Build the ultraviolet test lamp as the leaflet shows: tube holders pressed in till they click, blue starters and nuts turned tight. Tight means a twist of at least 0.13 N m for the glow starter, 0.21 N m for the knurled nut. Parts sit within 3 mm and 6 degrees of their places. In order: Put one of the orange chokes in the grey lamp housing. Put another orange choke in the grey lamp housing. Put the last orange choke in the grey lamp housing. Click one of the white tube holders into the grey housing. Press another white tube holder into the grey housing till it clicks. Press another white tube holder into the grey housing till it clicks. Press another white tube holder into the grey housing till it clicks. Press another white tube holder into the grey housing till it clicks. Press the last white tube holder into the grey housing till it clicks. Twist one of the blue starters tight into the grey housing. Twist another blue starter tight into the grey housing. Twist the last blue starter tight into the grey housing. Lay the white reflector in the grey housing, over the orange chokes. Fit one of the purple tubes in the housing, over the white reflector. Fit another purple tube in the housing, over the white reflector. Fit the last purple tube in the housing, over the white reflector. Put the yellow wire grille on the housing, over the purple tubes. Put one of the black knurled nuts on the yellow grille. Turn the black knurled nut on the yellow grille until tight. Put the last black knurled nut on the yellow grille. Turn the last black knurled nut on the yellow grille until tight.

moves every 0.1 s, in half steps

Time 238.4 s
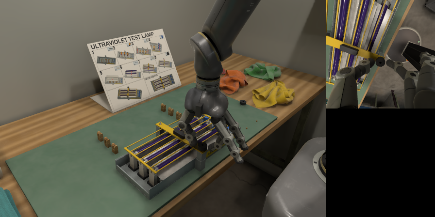C530 R530612398503600499593497464032t500471676i530613666m500526678r470610668e557465345

R500500500500400500500i500513490r500512491
R500500500500400500500i500508493r500511491
R499498502500400500500i500505496r500509493
R500498500500402500500
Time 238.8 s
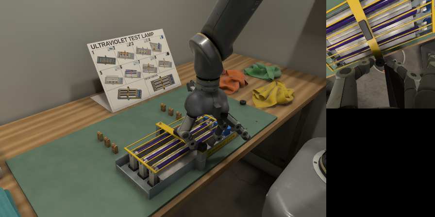C530 R530612398503600501591497540033t500471676i530624658m500527678r470623658e561464348

R500500500500402500500
R500500500499400502500
R500500500499400502500
R500500500500402500500
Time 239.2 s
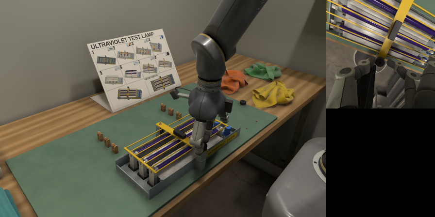C530 R530612398501600503537497593033t500471676i530624657m500527678r470624657e565463350

R500500500500410500500t500505500i500500499m500496501
R500500500500430500500
R500502500500454500500t500505500i500501499m500495500
R500500500500480500500t500502499i500501500m500496498
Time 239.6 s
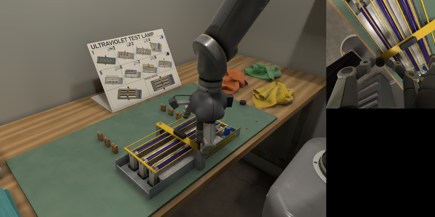C530 R530612398500600503490497600025t500474676i530625656m500523678r470624657e567463351

Rt500507497i500497503m500489496r500497502
R501500503t500510496i500493506m500486495r500493506
Rt500512496i500493506m500484494r500493506
R499500502500510500500t500514495i500492506m500482493r500492506
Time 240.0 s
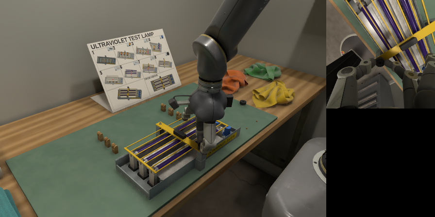C530 R530612398500600503492497600021t500475675i530619662m500520677r470618663e567463351

R502498501500532500500t500515494i500492506m500481492r500492506
R502498501498556499500t500516495i500492506r500492506
R502500501498580499500t500515495i500492505m500481493r500492505
R500500500500594500500i500492505r500493504
